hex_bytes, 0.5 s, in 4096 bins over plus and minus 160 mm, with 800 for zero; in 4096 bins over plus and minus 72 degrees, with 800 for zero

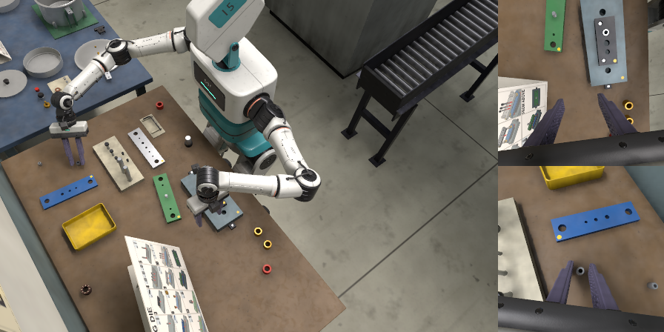R -591 1428 850, 6 88 -48, -99 0 -12, 31. L -47 1270 558, 0 100 0, 80 0 60, 67. Base. Camera 1453, 6 86 51, 100 -7 0

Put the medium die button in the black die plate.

8377FF79C800800800F0F8008008008008008007A2800800800
